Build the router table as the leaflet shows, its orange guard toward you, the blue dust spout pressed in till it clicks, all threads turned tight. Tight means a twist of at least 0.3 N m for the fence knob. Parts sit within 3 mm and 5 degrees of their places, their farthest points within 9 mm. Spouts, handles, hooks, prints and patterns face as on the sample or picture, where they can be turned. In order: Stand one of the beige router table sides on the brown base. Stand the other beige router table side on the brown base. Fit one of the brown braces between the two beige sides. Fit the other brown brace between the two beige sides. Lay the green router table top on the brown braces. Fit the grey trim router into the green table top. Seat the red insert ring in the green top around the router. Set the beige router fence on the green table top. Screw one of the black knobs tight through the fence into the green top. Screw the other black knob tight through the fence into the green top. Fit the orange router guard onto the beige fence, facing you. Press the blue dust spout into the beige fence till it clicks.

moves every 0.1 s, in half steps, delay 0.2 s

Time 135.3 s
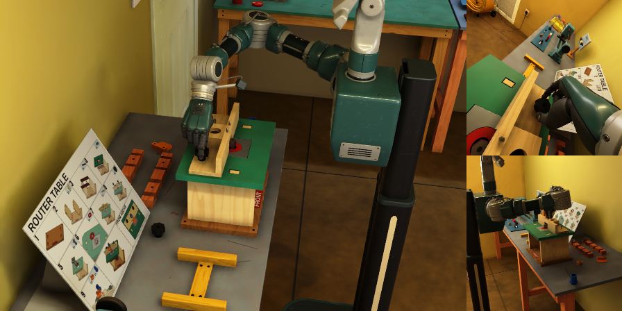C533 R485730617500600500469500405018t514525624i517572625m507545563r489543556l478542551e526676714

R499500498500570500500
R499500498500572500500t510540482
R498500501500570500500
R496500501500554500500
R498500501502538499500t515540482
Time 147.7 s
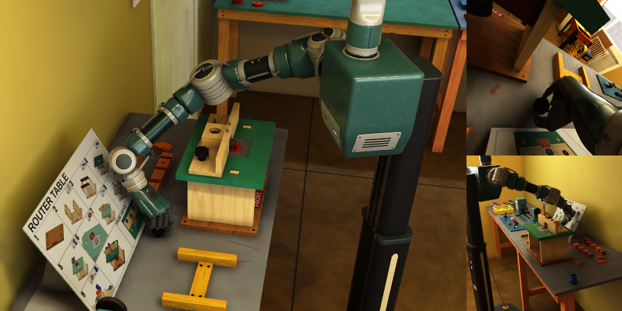C533 R454781596496600502587505451024t515520625i515574626m507544574r490540566l479539559e492688637

Rt501507498i502492498m500500499r500501499
Rt501514496i502486496m500500497r500500497l500500497
Rt502519495i502483495
Rm500500497r500500497l501500497
R504480499t501518496i502482496m500500497r500500497l501501498
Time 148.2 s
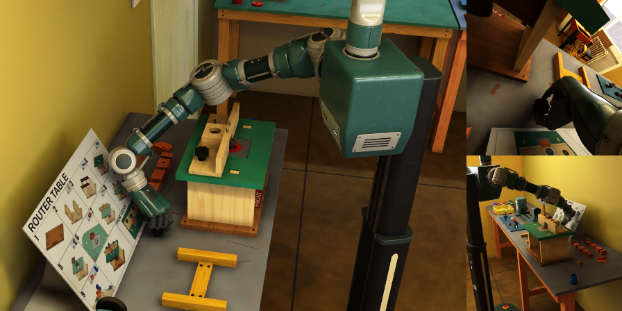C533 R454781596496600502587505451021t515522624i515570625m507544573r490540564l479539558e492688637

R502448499m500500497l501501498
R500412500i503482495m500500497r500500497l500500498e493450538
R502386499m500500497l500500498e493436544
R504370499m500500497r500501497l500500498e496432545
R504366499e498436540
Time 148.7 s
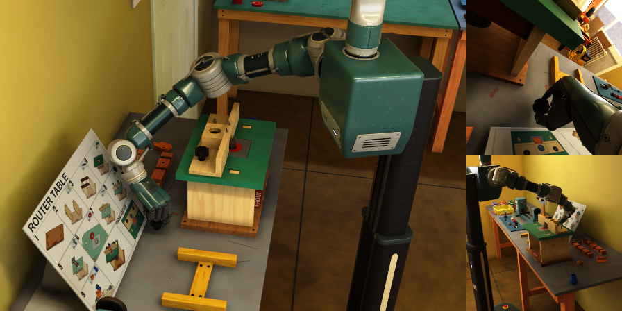C533 R454766596496600502587505451020t515522624i515570625m507544567r490540559l479540554e491679645

R509366508m500500497r500501498l500501498e505438542
R515370520499502498500e516442550
R526380542499504498500e531446564
R536392562502504499500m500501499r500502499l500501499e541450571
R546408580502504499500e556458579
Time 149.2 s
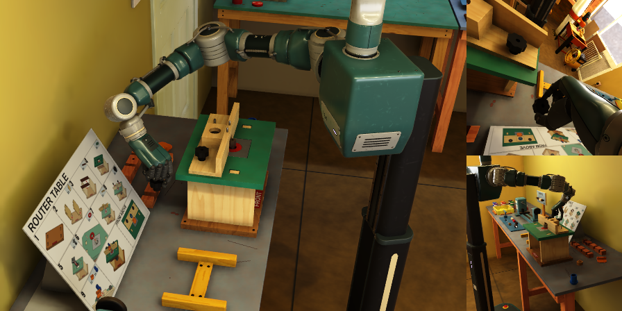C533 R456735599496600502586504450020t515522624i516570625m507544564r490541557l478541551e495663659

R552424592499504498500e567468579
R557440601499504498500e577476578
R561454607499504498500e587482575
R564466610502504499500e593488569
R565478612502504499500e597492562
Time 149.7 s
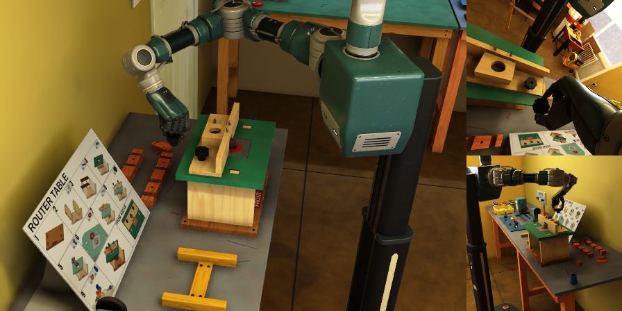C533 R470714624496600501584504446021t515522624i516570625m507545563r490543556l478542550e514655679

R565490612502504499500
R565504614499504498500
R562518610501504497500
R558532603502504499500
R546546578
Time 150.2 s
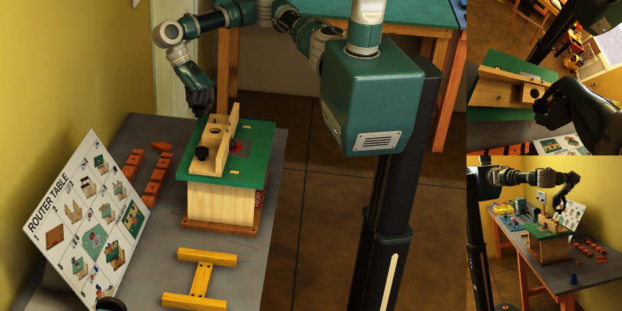C533 R485712651496600501582504443021t515522624i516570625m507545563r490543556l478542550e539653692

R529552545
R514542517
R503522503500500500500
hold
hold
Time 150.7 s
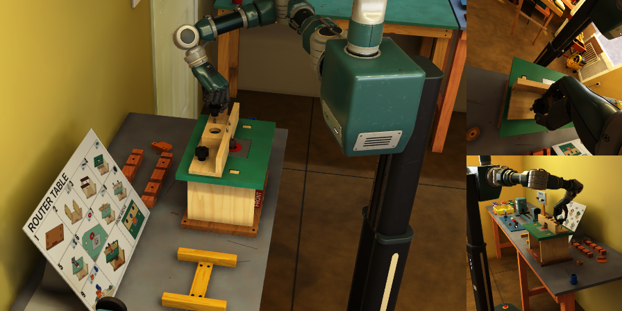C533 R493723665497600502582504442021t515522624i516570625m507545563r490543556l478542550e547653694

hold
hold
R506502498
R508504498
R506508498
R503508497t502518496i502483496
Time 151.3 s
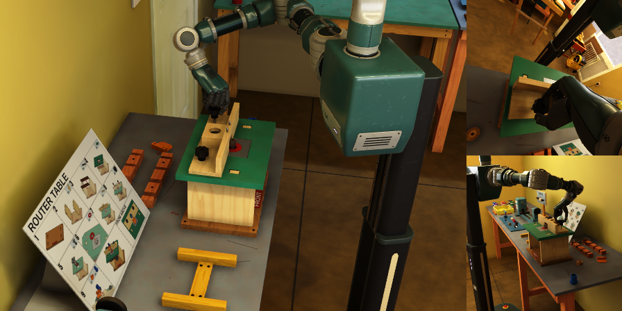C533 R494724665497600502582504442021t515522624i516570625m507545563r490543556l478542550e547653694

R501510497
R501512497
hold
hold
hold
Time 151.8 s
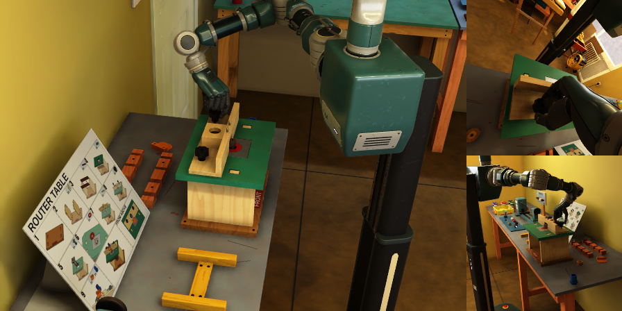C533 R494727665497600502582504442021t516522624i515570626m507545563r490543556l478542550e546654694

hold
hold
R503502497
R503508497500506500500
R503510497500538500500
R501506497500566500500
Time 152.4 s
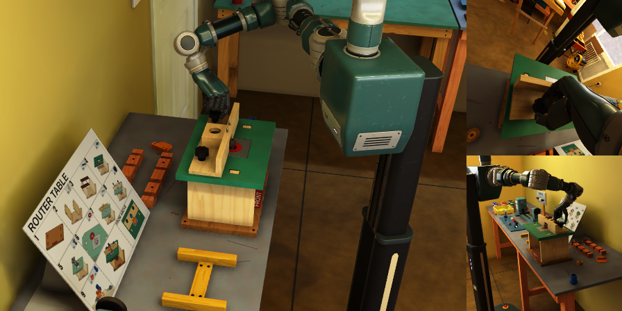C533 R494727665497600502581504442021t516522624i515570626m507545563r490543556l478542550e546654694

R501502497500554500500
R503502497500524500500
hold
hold
R504500499500500500500t502514497i501487497
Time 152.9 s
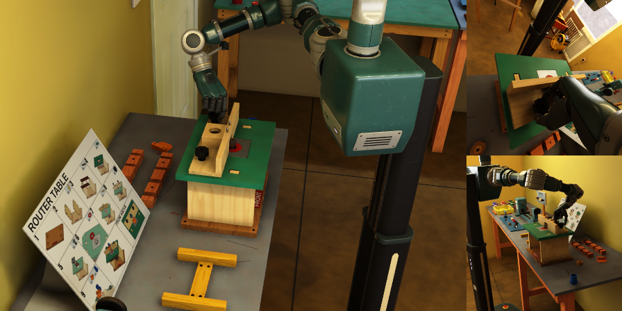C533 R493728665498600503558504418021t515522624i516570625m507545563r490543556l478542550e551653695

R504498499t500505499i500496499
Rt500499500i500501500
Rt500499500
R498498507497500497500t500498500i500502500
R490498514494502495500t500498500i500502500
R476498510t500497500i500503500
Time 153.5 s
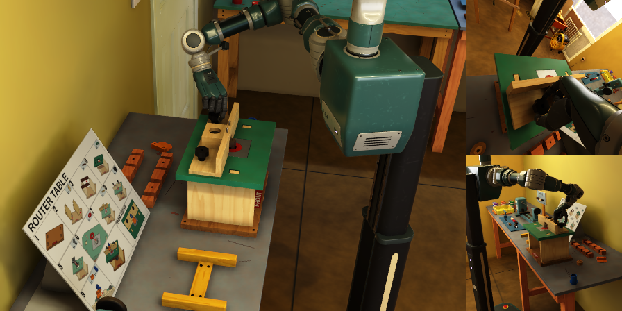C533 R493728665499600502558502418024t515520624i515573626m507545563r490543556l478542550e551653695

R466500500i501500500
R461500502
R462500512i501493499
R471500528i501491499
R487500540i501491499
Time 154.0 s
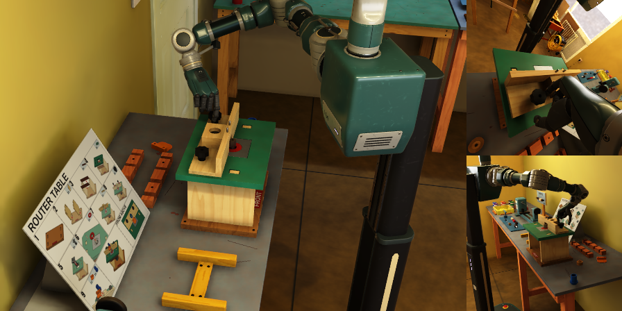C533 R485728667500600500557500418032t515517624i515581626m507545563r490543556l478542550e544654694

R506498544i501492499
R522498541i501495500
R537500532
R547500517i501502501
R547498496i500503501
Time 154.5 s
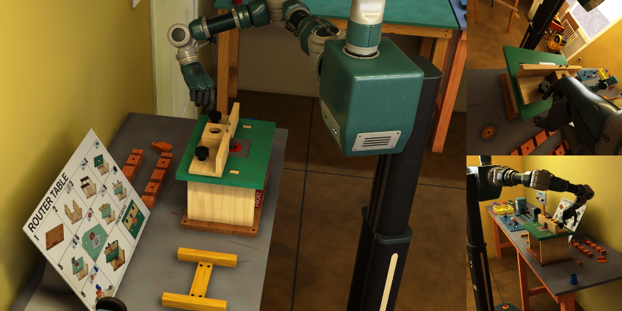C533 R487728677500600500557500418026t515517624i516571625m507545563r490543556l478542550e545654694

R541498477i499504500m500499505r500500503l500498504
R528498462i499504500m500499506r500499504l500499503
R513498456m499500506r500498507l501498506
R495498458m499500505
R479498460r500498503l501499504
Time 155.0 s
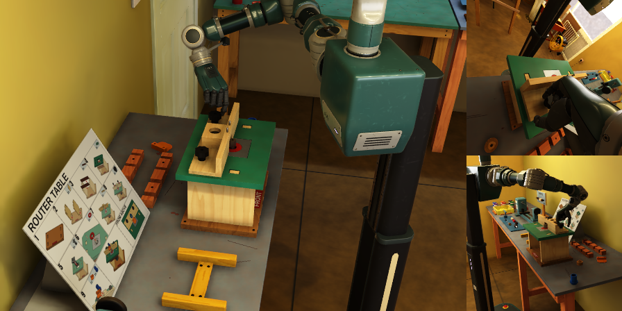C533 R495728672500600500557500418028t515517624i516574625m507544569r490541560l478540554e553652695

R465498469i499501500m500499502r500500502
R459500482i499498500
R458500501i499496500
R461500515i499494499
R472500530i500493499
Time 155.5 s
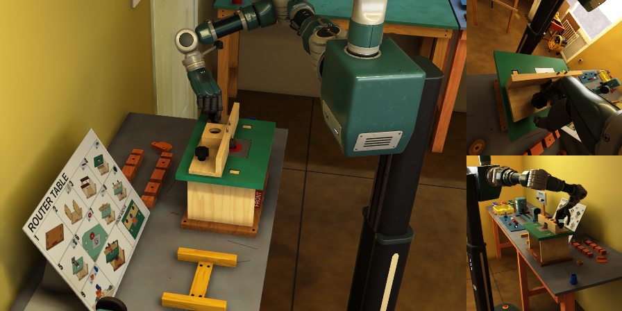C533 R486728667500600500557500418031t515517624i514582626m506543572r490540565l479539558e545654694

R485500538i501492499
R505498542
R522498541i502495500
R540500533
R550500518i501501501
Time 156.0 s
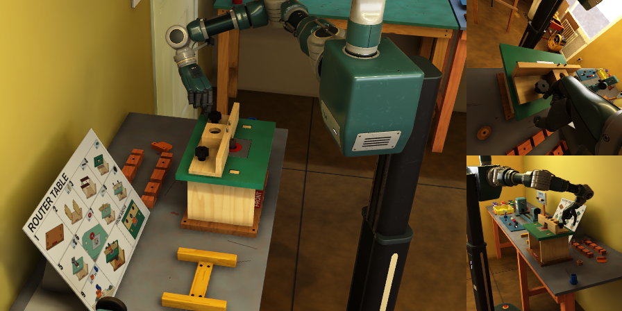C533 R485728676500600500557500418026t515516624i515572625m506543572r490541565l479539558e544654694

R549498497t500501500i500502501
R541498477i500503501m500500501
R528498462i500503500m500500502r500500501l500500501
R513500456
R495500458e489510499
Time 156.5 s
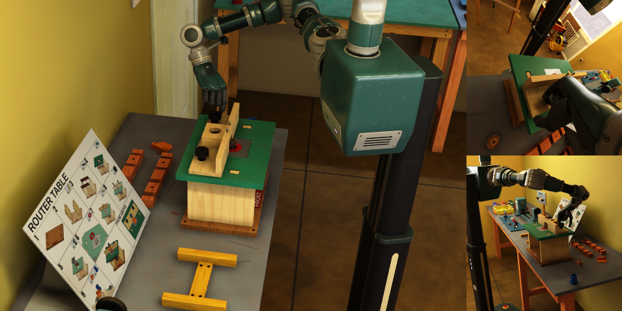C533 R495728674500600500557500418027t515517624i516575626m506543573r490541565l479539559e552652695

R479498460i499503500
R465498469i498501500
R459500482
R456500501i499496500
R461500517i500495500e464504493
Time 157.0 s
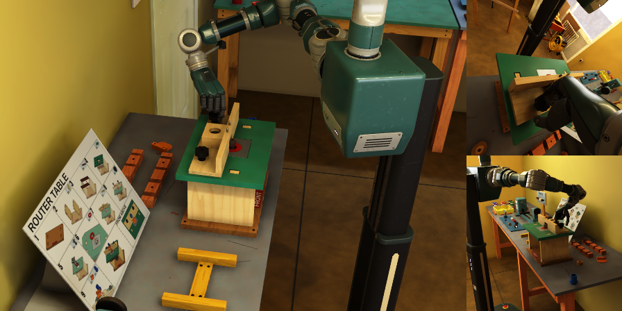C533 R490728666500600500557500418030t515517624i515581626m506543574r490540565l479539559e547654694

R474498529i500493499e473500496
R489498537i501493499e485500499
R505500542i502493499
R522500541
R540500533
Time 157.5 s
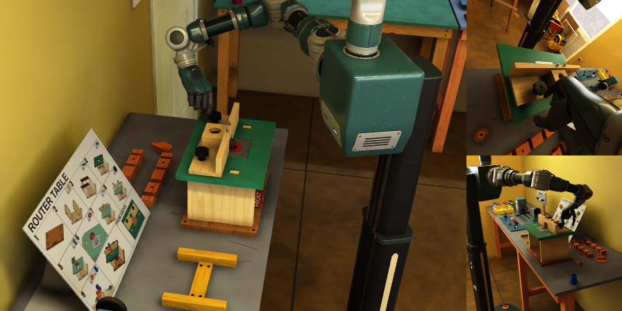C533 R483728673500600500557500418027t515517624i514575625m506543574r490540565l479539559e542655693

R550500518i501501501
R549498495i500502501
R543498476i500503501
R528498462e520500504
R513500456i500502500e505504503
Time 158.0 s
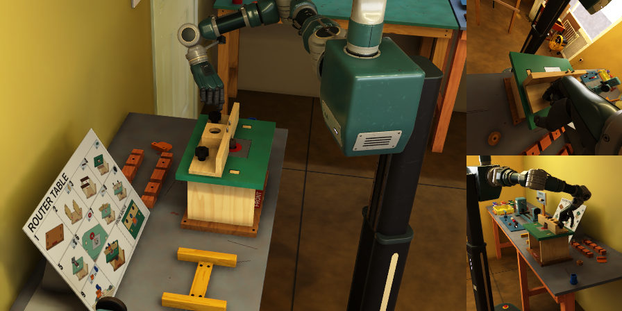C533 R493729676500600500557500418026t515518624i515574625m506543574r490540565l479539559e551652695

R495500458i499502500e487506500
R479498460i499503500
R465498469i498502500
R457500482i498499500
R456500501i499496500
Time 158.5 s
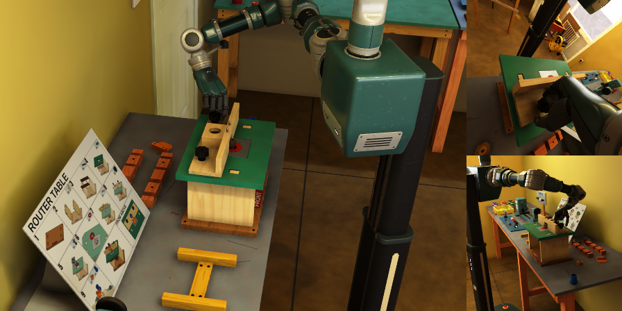C533 R492729667500600500557500418029t515518624i515580626m506543574r490540565l479539559e549654695

R461500515
R476500529i501494499
R489498537i501493499
R506498540i501495499
R521498540
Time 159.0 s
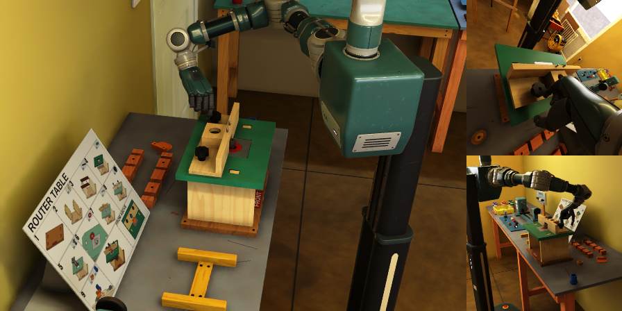C533 R483729672500600500557500418027t515517624i514576625m506543574r490540565l479539559e542655693

R537500532i501498500
R548500518i501501501
R549500495i501502501
R543498476i500503501
R528498462
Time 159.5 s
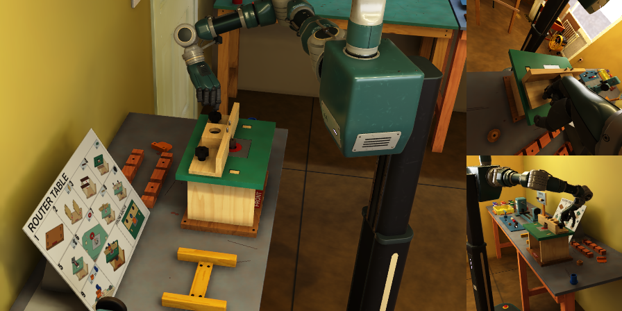C533 R491729678500600500557500418026t515517624i515574625m506543574r490540565l479539559e550653695

R513498456i499502500
R494500456
R483500459
R485500467i499501500
R497500478
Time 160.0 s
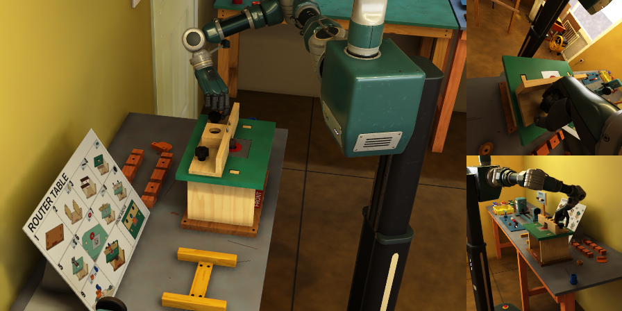C533 R494729668500600500557500418028t515518624i515578626m506543574r490541565l479539559e551653695

hold
R505498496i500499500
hold
hold
R497498503500498500500
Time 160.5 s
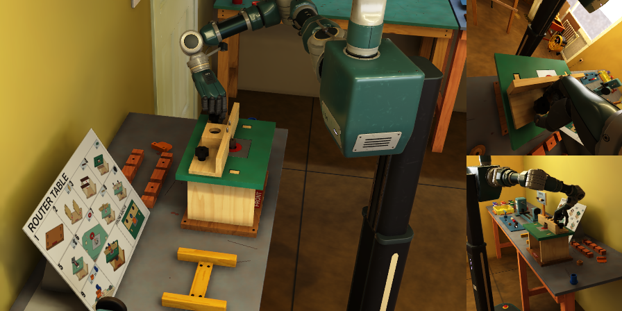C533 R493729666500600500557500418028t515518624i515577626m506543574r490541565l479539559e550653695

R490498509
R480498504498498501500
R470498497
R463500501i500495500
R462500512i501493499
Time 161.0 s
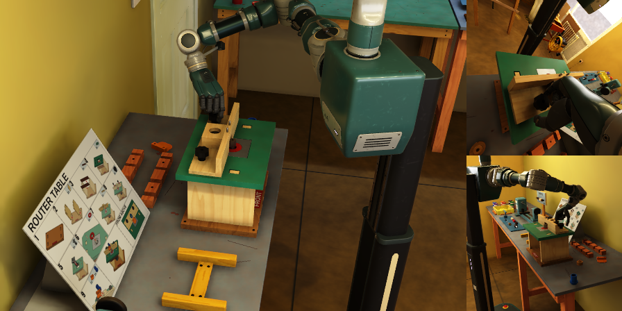C533 R490729666500600499558499419030t515517624i515581626m506543574r490540565l479539559e547654694

R471500528i501492499
R485500538i501491499
R506500544
R522498541i501495500
R537498532
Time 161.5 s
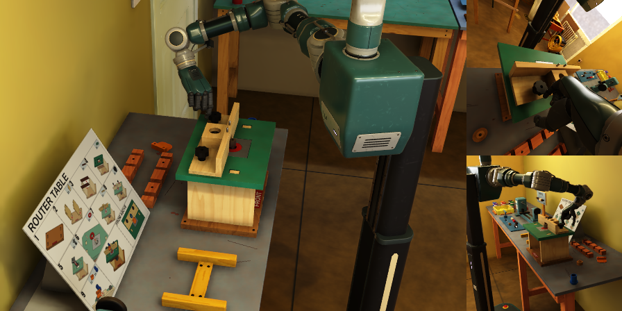C533 R483729673500600499558499418026t515517624i514574625m506543574r490540565l479539559e542656693

R548500518i501501501
R549500497i500503501
R543500478i500504500
R528498462
R513498456
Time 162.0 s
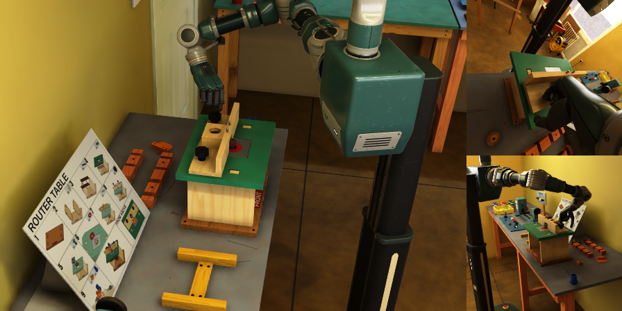C533 R493729676500600499558500418026t515518624i516574626m506543574r490540565l479539559e551653695

R495498458i499502500
R479498460
R465498469i498502500
R459500482i499498500
R458500501i499496500
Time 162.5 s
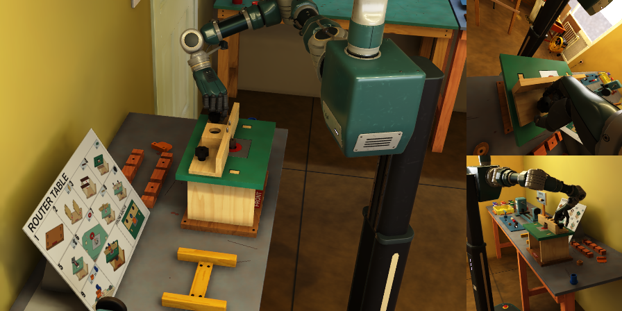C533 R491729666500600499558500419029t515518624i515581625m506543574r490540565l479539559e549654695

R463500516i500495500
R474500529i500494500
R487498538i501493500
R505498542i502493500
R522500541i502494500
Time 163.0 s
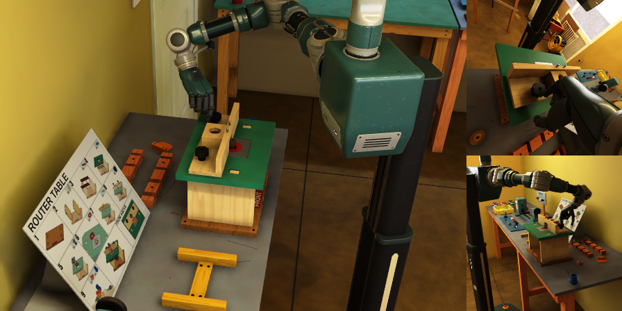C533 R483729672500600499558499418028t515517624i514577625m506543574r490540566l479539559e542656693

R537500532
R550500518i501500500
R551498494i500502500
R545498477i500503500
R528498462i500503500
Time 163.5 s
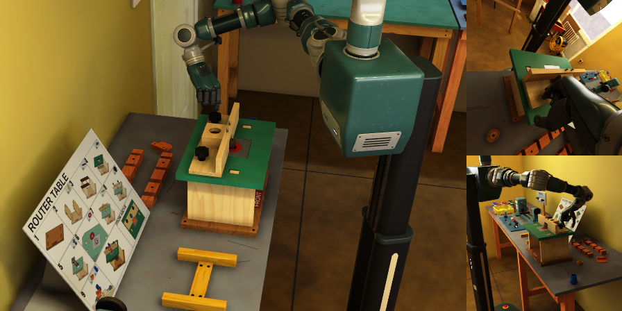C533 R493729677499600499558500418026t515518624i516574625m506543574r490540566l479539559e549653695

R513500454
R494500456
R483500459i499502500
R486500469i498501500
R497500478
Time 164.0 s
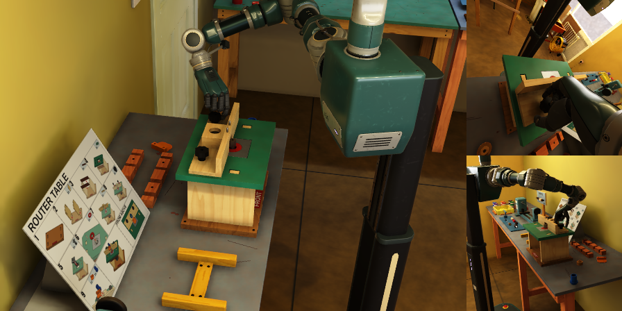C533 R494729668500600499558500419028t515518624i516578626m506543574r490540566l479539559e550653695

R505500490
Ri500499500
hold
hold
hold
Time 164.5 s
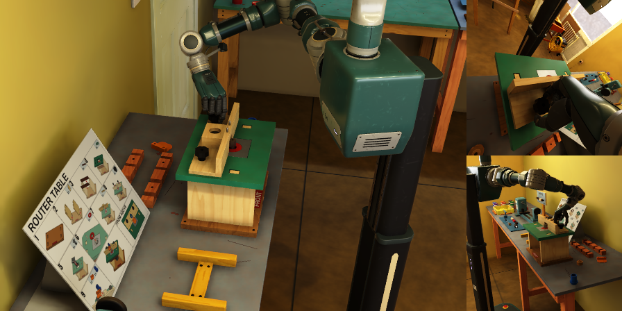C533 R493730666500600499558500419027t515518624i515577625m506543574r490540566l479539559e550653695

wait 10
R503500497503456501500
R501500497503412501500
R499500496502390499500
R499500498502396499500
R502498499502432499500
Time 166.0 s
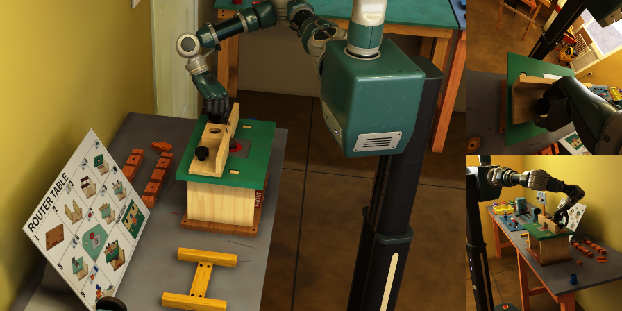C533 R493730666499600500584501446027t515518624i515577625m506543574r490540566l479539559e542656693

R504498499500472500500
R504498499500494500500
hold
Rt500503500i500497500
R501498497t500508500i500491500
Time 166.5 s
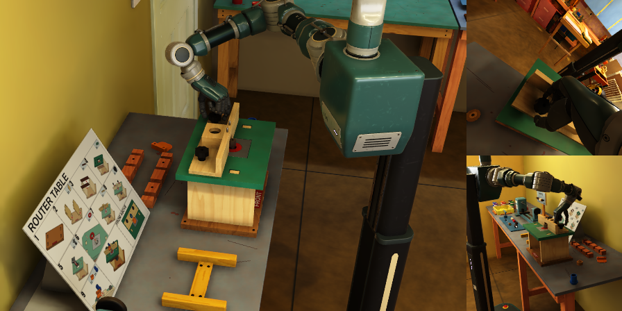C533 R493730666499600500599501484027t515518624i515577625m506543574r490540566l479539559e539657692

R504498499t500512500i501487500
Rt500511500i500499500
R502498499t500507498i501490498
Rt503524492i504474491m500500498r500500498l500500498
Rt505538484i507459482m500500497r500500497l501500497
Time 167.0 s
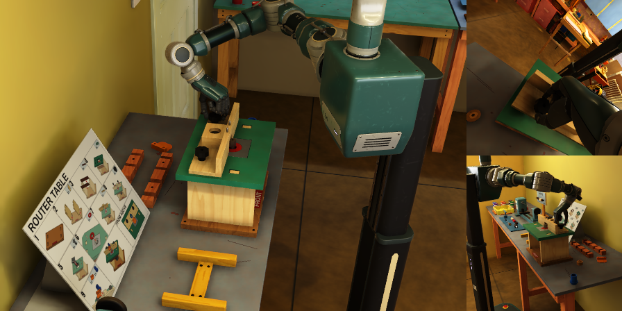C533 R493730666499600500599501484020t515523625i515573626m506543574r490540566l479539559e539657692

Rt505542481i507456479m500500497
Ri507456479m500500497r500500497l501501497
Rt506542481m500500497r500500497
Rm500500497l500500498
Rm500500497r500500497l500500498
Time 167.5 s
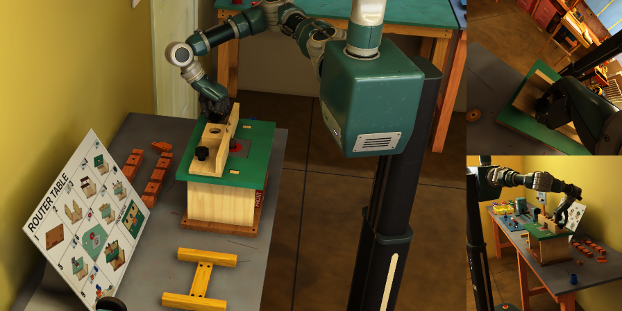C533 R493730666500600500599500484017t515525624i515572625m506543569r490540561l479540555e539657692

hold
Rm500500497r499501497l500501498
hold
hold
R504498499500528500500m500501498r500501499l500501499
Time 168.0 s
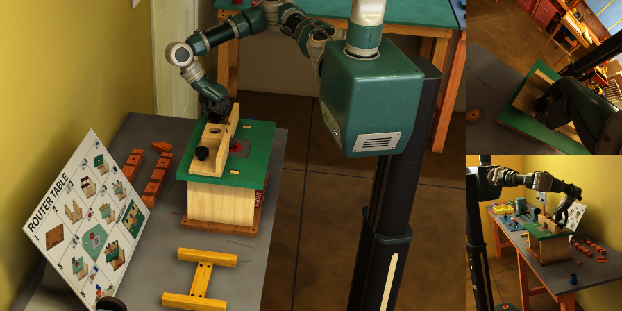C533 R493730666500600500599500484018t515525624i515572625m506543565r490541558l479540552e539657692

R504498499500554500500
R504498499500568500500
R504498499500570500500i507456479m500501499r500501499
R504498499500570500500
R503498497500570500500
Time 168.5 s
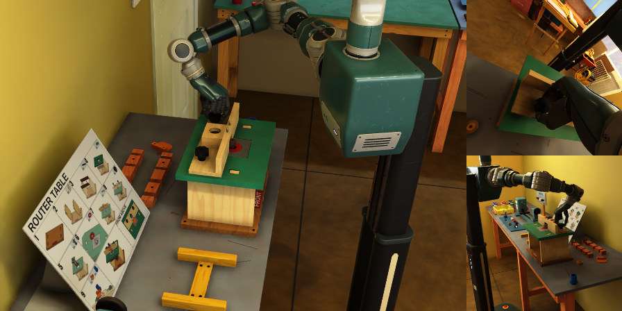C533 R493730666500600500587500450018t515525624i516572625m506544563r490542556l478542551e544655694

R503498497501570502500
R503498497499570503500
R501498497498570501500e549488510
R501498497498570501500
R501498496500568500500
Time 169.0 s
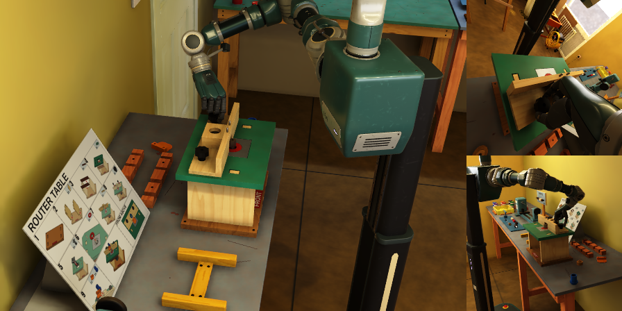C533 R493730666500600500542501409018t516525624i515572625m506545562r490543556l478542551e555651696

R501498497501568502500e556486503
R501498497501568502500
R501498497499570503500
R501498497498570501500
R501498496500568500500
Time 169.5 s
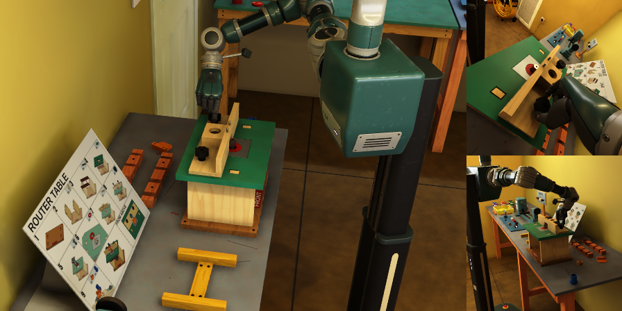C533 R493730666500600501482501402018t517525624i515572625m506545562r490543556l478542551e569647696

R499498496500568500500
R499498496501570502500
R499498498501570502500
R497498499500566500500
R496498499498546501500e500468494
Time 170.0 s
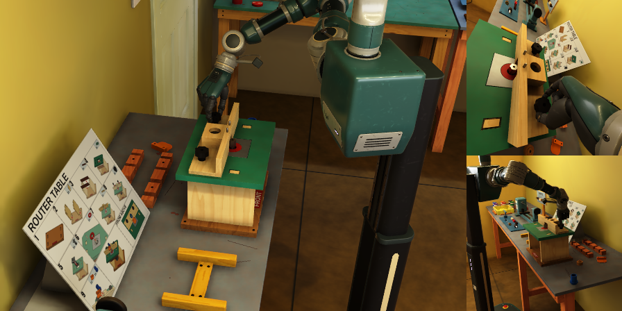C533 R494730666500600501429500429018t512525624i516572625m506545562r490543556l478542551e578638694

R496498499501524502500t513541481
R494498502501512502500
R494498502501510502500t517542481
R496498501500510500500
R496498501502508499500
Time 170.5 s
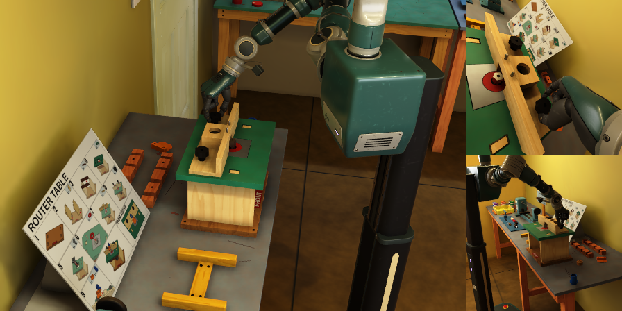C533 R494730665500600500412500452018t507525623i517571625m506545562r490543556l478542551e578633693

R499500496500500500500t517542480
hold
hold
hold
hold
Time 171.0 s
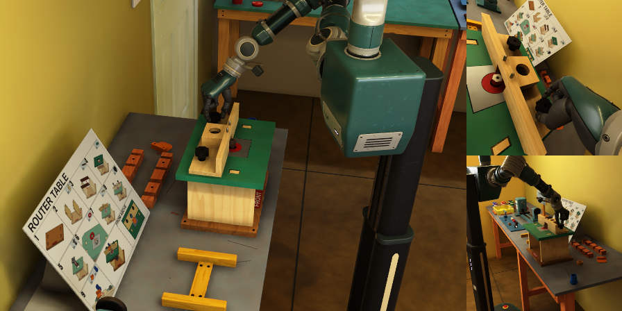C533 R494730665500600499412499453017t515526624i517571625m506545562r490543556l478542551e578632693

R497500499502504499500
R498500501502514499500
R498500501500524500500
R498500501500528500500e465454490
R497500499500526500500e484476495
R499500496500494500500e508514504
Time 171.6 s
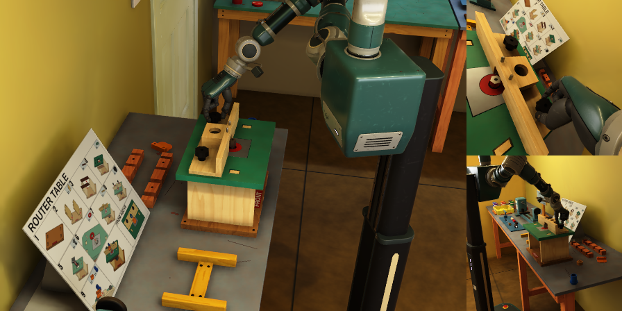C533 R494730665500600499408499462017t515526624i517571625m506545562r490543556l478542551e573626691

Rt513541480i506458480
hold
hold
hold
Rt508529490i504471490
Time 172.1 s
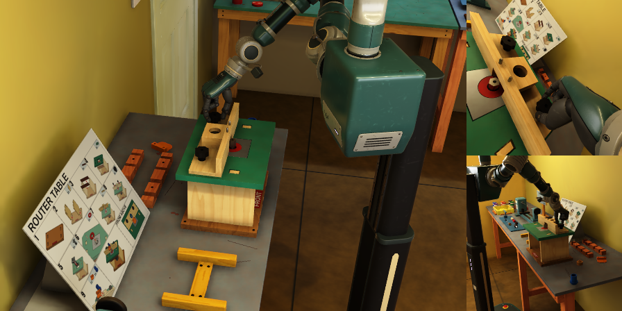C533 R494730665499600499408499461017t516526624i516571625m506545562r490543556l478542551e574627692

R499498498t502507499i501493499
Rt499499500i499501500
Rt499499500i498502500
Rt500499500i499502500
R501496497t501499500i500502500
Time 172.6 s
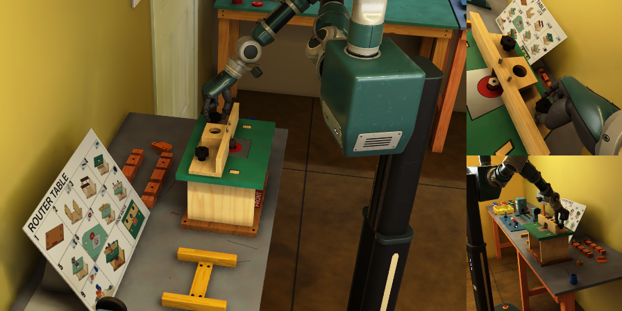C533 R494730665500600499408499461021t515523624i517572625m506545562r490543556l478542551e574627692

R501482497t501492499i500507500m500499503r500499502l500499501
R501466496t500487500i499514500m500499506r500497503l500499504
R500446494t499485500i499516500m500500507r500498506l500499503
R500438494i499509499m500500506r500499504l501499505
R501444496i500501500m500500505r500500503l500500503
